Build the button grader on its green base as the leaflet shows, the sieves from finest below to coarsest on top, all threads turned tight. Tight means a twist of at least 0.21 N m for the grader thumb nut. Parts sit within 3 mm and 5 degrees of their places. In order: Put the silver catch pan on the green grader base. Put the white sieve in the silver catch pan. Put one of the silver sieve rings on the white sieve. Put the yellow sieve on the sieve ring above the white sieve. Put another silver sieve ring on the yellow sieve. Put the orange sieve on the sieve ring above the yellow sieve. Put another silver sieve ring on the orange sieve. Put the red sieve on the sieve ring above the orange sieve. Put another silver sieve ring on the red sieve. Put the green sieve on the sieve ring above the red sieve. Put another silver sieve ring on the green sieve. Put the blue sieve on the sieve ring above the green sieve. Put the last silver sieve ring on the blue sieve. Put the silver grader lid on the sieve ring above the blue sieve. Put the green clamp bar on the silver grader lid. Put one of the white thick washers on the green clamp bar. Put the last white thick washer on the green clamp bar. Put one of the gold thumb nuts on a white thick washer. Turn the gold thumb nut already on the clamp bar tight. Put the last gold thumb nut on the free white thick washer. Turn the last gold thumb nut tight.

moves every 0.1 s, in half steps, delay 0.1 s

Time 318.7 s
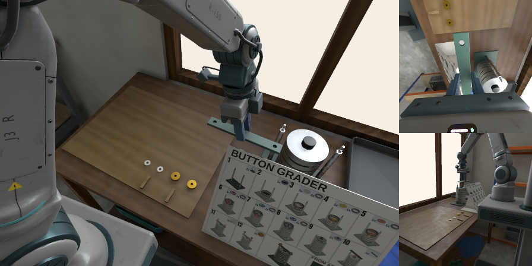C551 R531615343521597488546501589025e466506300

R618506507
R618512507
R617516509
R611518508
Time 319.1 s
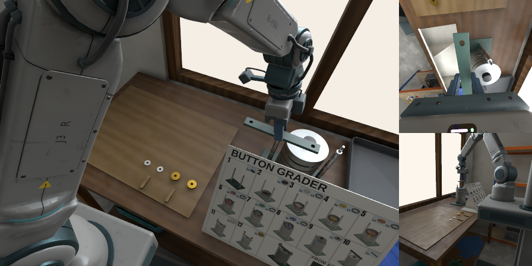C551 R555617345520597489546501589025e480514306

R602518507
R581516506
R555514506
R528510504
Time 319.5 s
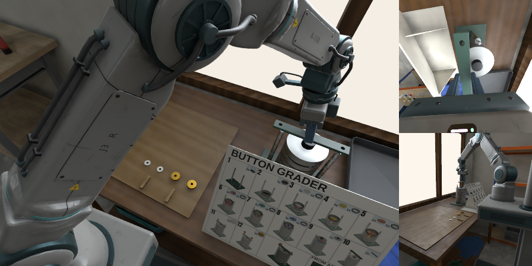C551 R574620346520597489546501589025e494525309

R511504502
hold
hold
hold
R503504507
